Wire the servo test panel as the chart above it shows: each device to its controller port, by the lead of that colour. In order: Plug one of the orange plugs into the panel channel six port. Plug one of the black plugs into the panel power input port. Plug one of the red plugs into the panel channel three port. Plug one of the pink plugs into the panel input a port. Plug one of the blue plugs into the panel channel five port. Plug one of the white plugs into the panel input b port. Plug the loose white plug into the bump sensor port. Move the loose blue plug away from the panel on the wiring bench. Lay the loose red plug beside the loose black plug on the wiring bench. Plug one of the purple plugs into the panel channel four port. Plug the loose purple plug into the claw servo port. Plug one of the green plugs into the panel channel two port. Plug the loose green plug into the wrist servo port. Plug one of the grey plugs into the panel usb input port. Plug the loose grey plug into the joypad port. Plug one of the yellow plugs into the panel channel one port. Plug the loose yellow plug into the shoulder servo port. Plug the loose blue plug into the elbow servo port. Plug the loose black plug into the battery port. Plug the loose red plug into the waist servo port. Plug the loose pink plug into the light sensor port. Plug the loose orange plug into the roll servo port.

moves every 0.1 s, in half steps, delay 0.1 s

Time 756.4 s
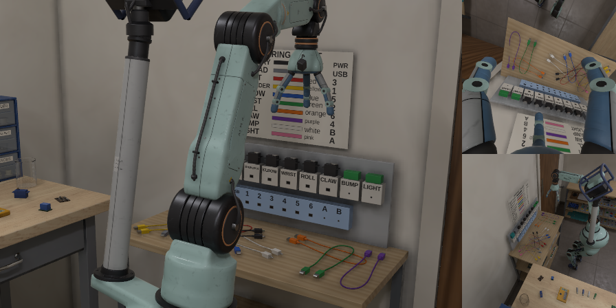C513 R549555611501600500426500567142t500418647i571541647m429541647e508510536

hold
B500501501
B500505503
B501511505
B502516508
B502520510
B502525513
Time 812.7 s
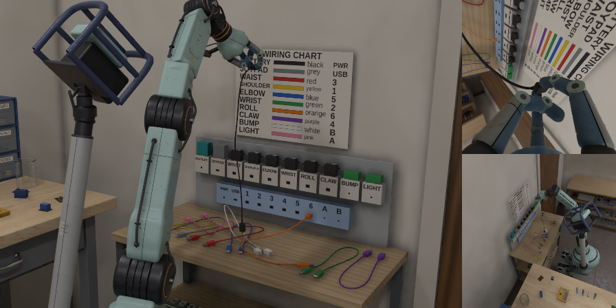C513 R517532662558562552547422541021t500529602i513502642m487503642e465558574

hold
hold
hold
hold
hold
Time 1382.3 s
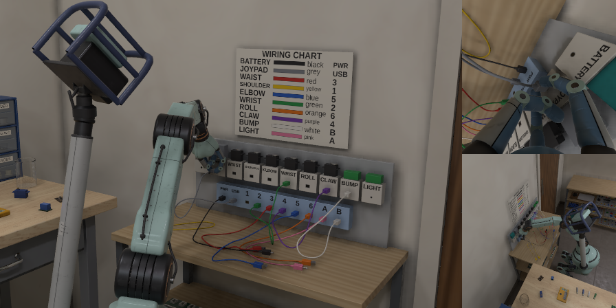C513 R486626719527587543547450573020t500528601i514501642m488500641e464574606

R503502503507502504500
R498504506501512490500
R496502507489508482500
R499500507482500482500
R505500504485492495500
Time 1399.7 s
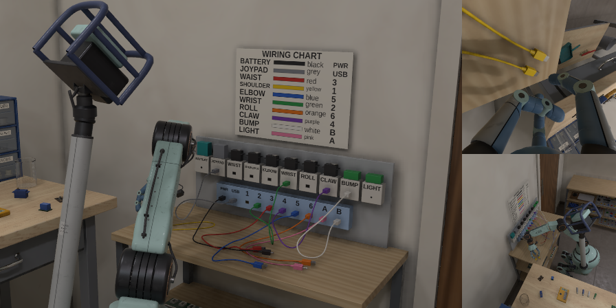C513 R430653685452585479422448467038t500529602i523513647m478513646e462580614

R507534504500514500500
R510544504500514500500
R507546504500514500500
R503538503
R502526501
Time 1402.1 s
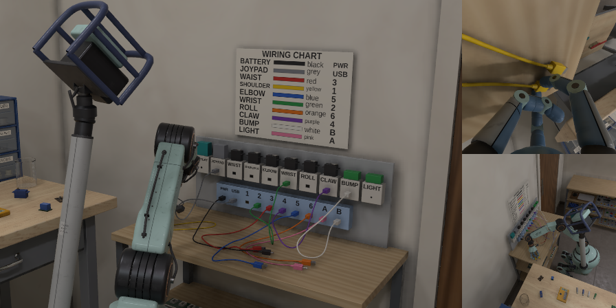C513 R432666686450585485418447476020t500528601i513502642m487502642e464581615

R500456494501506496500
R499436489501512493500
R499414480502522486500
R501400472503532479500
R502400470501538480500
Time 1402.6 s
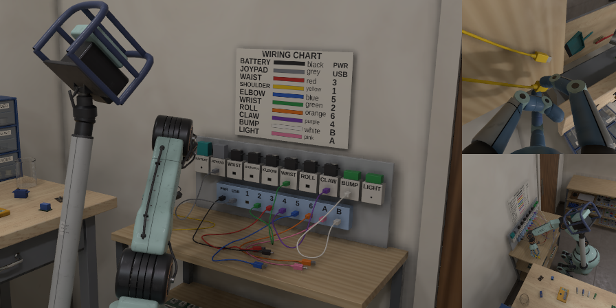C513 R432649683456589493412455487020t500528601i513502642m487502642e462570601

R504402471500544484500
R508404475499546492500
R512404476500550500500
R514412481499550504500
R514410481500552506500
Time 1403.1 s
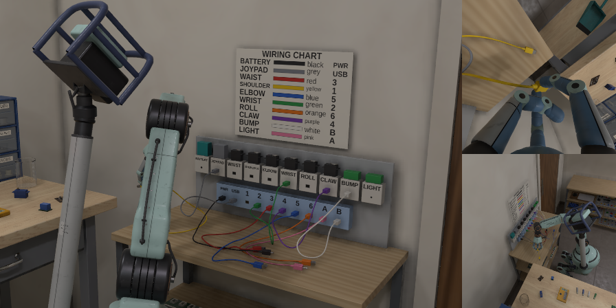C513 R435622676464593511411463527020t500528601i513502642m487502642e463560582

R513410482502552504500
R510412482502550504500
R510414482503550505500
R510424485505546504500
R508442488503534503500
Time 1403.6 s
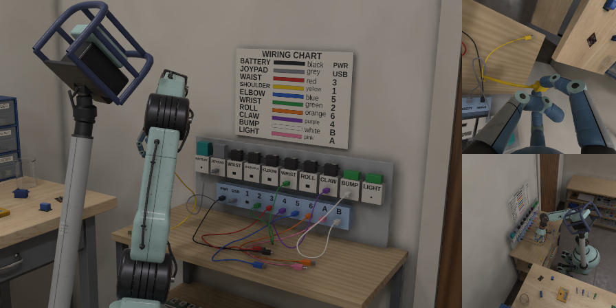C513 R439598672470591530435458563020t500528601i513502642m487502642e464556567

R504462493502522501500
R501482498500510500500
hold
R500500500
hold
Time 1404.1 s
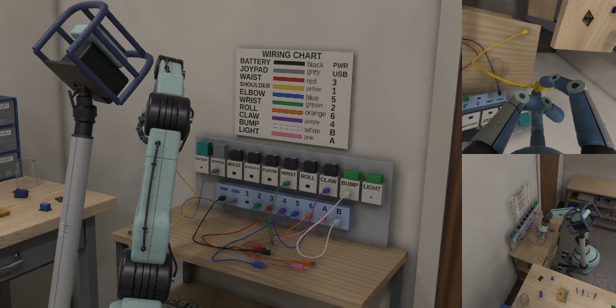C513 R440591671474590535445457572020t500528601i513502642m487502642e465556565

hold
hold
hold
hold
hold
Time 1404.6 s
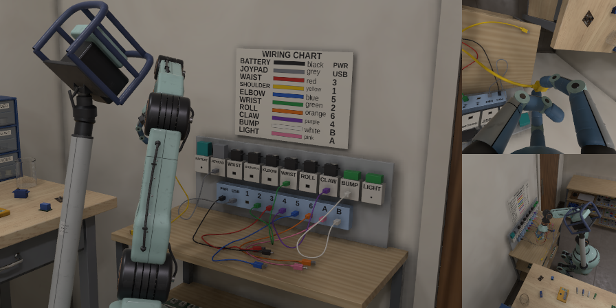C513 R440591671474590535445457572020t500528601i513502642m487502642e465556565

hold
hold
hold
hold
R516504500500508500500
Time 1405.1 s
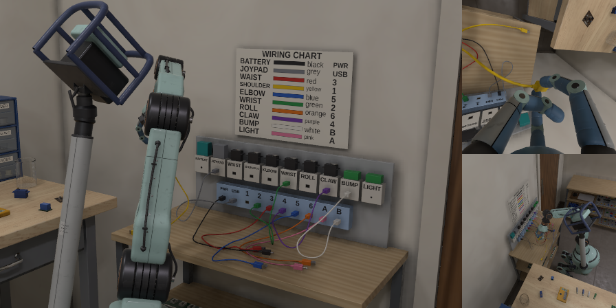C513 R440591671474590535445457572020t500528601i513502642m487502642e465556565

R533508502500518500500
R558514503500530500500
R579520507500542500500
R591522507500548500500
R598522508500550500500
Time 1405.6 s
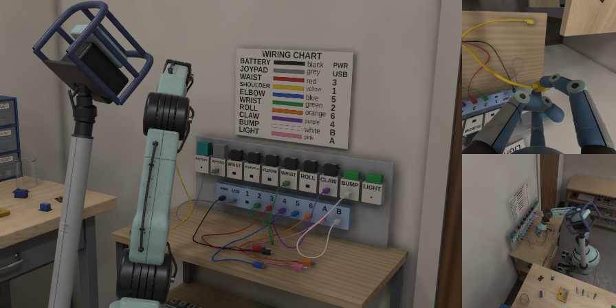C513 R454595672483590540467456584020t500528601i513502642m487502642e464555562

R598524508500552500500
R599528511501552498500
R588538515500546497500
R575552520503542497500
R563570525505536497500
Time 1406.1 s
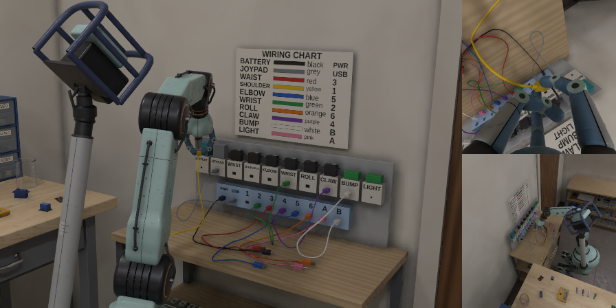C513 R480603676502590544507456590020t500528601i513502642m487502642e464555564

R552584526507530498500
R546592529508526497500
R545590531508526497500
R545594531507526495500
R544594532507524495500
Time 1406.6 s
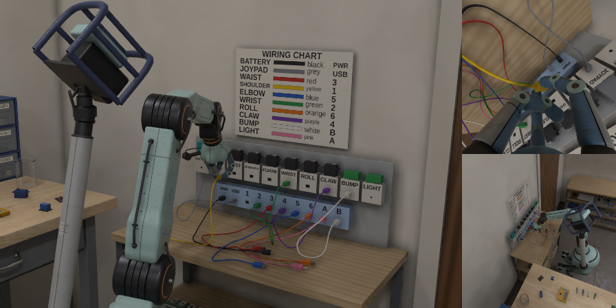C513 R495626684516587547530450582020t500528601i513502642m487502642e465557573

R542590534507524495500
R541580532507522495500
R535566533505516497500
R528548535504510498500
R519528527
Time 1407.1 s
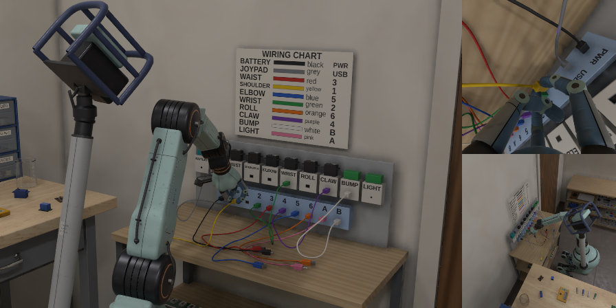C513 R506647693527584547543446572020t500528601i513502642m487502642e469563587

R510514516
R505504507
R502502504
hold
R500500500
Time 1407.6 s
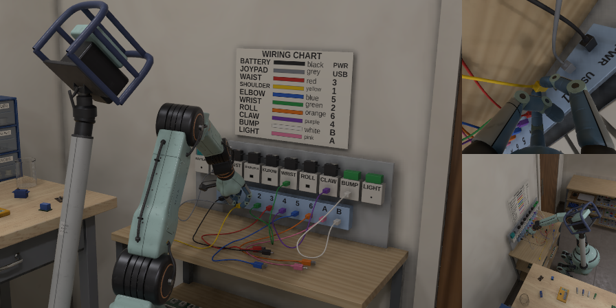C513 R508650696528584547543445571020t500528601i513502642m487502642e470564590

hold
hold
R505500507503500497500
R510498516505498497500
R510498519505498497500
R511500515
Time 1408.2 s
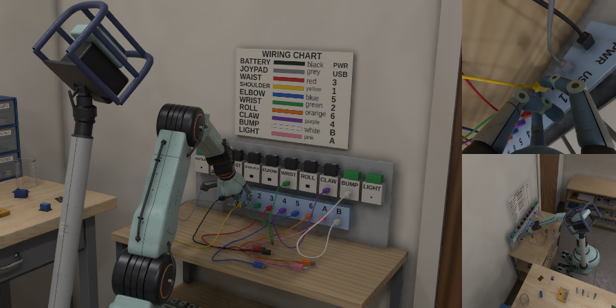C513 R510650699529582550542442570020t500528601i513502642m487502642e471565591

R510500513
R510500513
R508500512
R505500510
R503500508
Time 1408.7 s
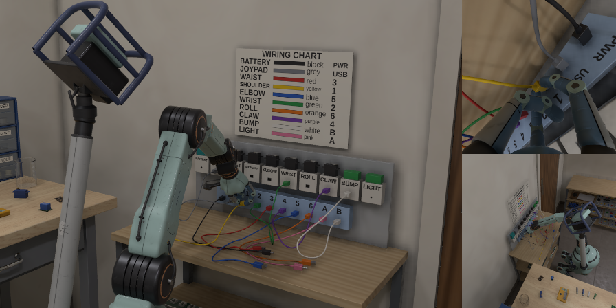C513 R512650702530581550542442570020t500528601i513502642m487501641e472567593

hold
hold
hold
R503502503506500505500
R505502504506500508500
R503502505498500496500
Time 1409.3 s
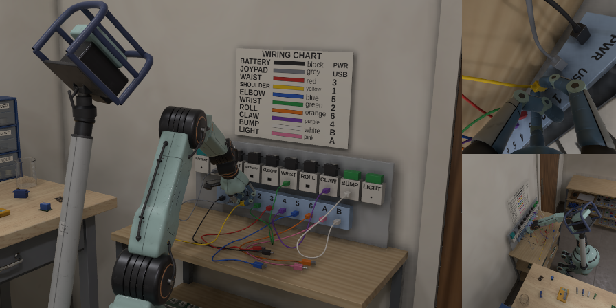C513 R512650702528581552543441569020t500528601i513501641m487500641e472567593

R502502507490500484500
R502502507494500492500
R502500504503500505500
R502500501
R500500500
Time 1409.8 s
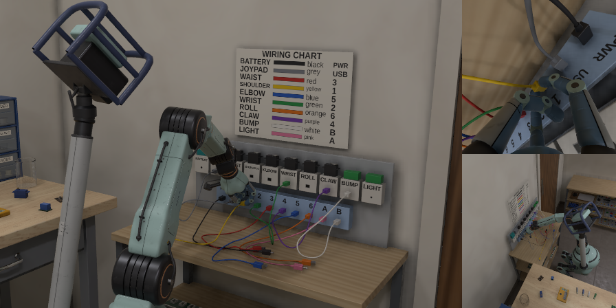C513 R512650703530581550541442570020t500528601i513500641m487500641e472567594

hold
hold
Rt500501501i501503498m499503498
Ri507506499m493506499
hold
R500500500i507506498m493507498
